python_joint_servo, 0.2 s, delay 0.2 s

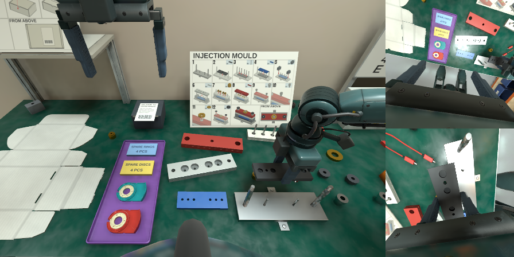R joints 111 54 -125 119 -87 70 -30, 393 -240 114, 0 -1 -100, -100 0 0, 50. L joints 133 31 -102 96 -53 97 -116, 402 111 394, 0 0 -100, 0 -100 0, 110. Torso joints 373. Base. Head 0 43. Camera 113 -1 526, 73 0 -68, 0 -100 0
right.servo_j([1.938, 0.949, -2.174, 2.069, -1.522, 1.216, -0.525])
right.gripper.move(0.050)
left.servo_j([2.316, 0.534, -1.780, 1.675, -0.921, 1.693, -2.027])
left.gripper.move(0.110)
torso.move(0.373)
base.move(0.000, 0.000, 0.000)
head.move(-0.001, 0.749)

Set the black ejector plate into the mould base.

right.servo_j([1.833, 0.952, -2.164, 2.037, -1.606, 1.172, -0.527])
right.gripper.move(0.040)
left.servo_j([2.317, 0.535, -1.780, 1.677, -0.921, 1.693, -2.027])
